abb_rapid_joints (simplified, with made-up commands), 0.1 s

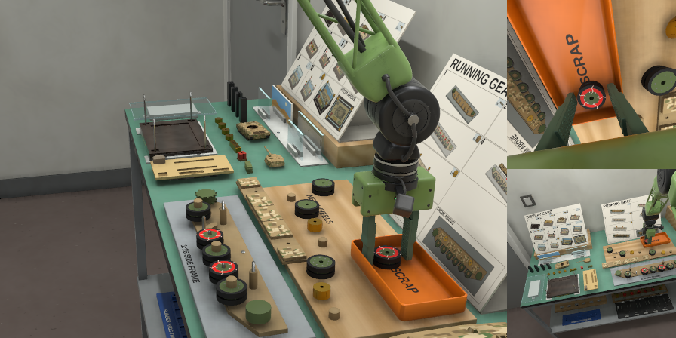R joints 8 71 74 0 35 -97, 1019 -138 25, 0 0 -100, -100 3 0, 53. Torso joints 858. Base. Camera 559 -1020 580, 25 89 -39, 96 -27 0
MoveAbsJ [8.2,71.2,73.8,0.4,35.3,-97.1], v10, fine, tool0;
g_MoveTo 52.9;
Set_torso [858.0];
Set_base [0.0,0.0,0.0];

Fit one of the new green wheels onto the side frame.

MoveAbsJ [8.2,70.1,74.6,0.4,35.6,-97.1], v80, fine, tool0;
